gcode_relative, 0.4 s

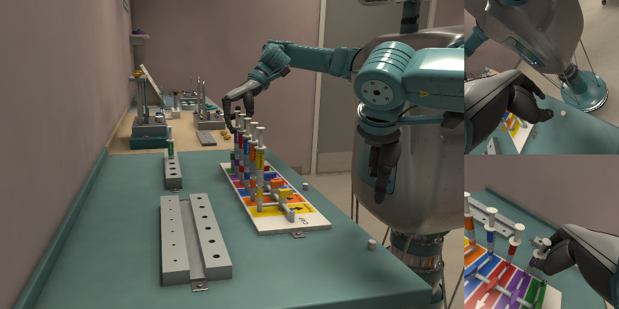R 464 -117 144, 5 29 -96, 99 9 8, 1, tips 17 36 123, 16 59 125, 7 45 63. L 266 273 113, 0 0 -100, 41 91 0, 16, tips 15 -25 125, 16 -69 125, 6 -43 74. Base. Camera 573 833 335, -10 -96 -26, -99 10 0

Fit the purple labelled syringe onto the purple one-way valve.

T1 G91 G1 X0.6 Y-1.5 Z12.3 A0.0 B0.0 C0.0 S1.3
T1 M100 (thumb) -2.9 -34.1 16.0
T1 M100 (index) -7.0 34.2 18.0
T2 G91 G1 X0.0 Y0.0 Z0.0 A0.0 B0.0 C0.0 S15.9
